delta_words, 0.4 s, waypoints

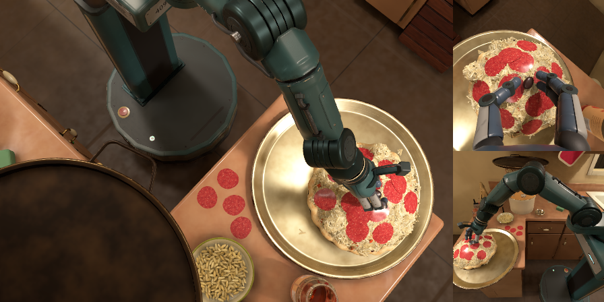R 295 849 111, 58 79 -20, -6 -21 -98, 22, tips 0 -19 122, 10 17 123, -10 18 124. Camera 972, 0 97 22, 100 0 0

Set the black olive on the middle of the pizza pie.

R left 19 up 44 away 7 open 32t500483500i500517500m500516499
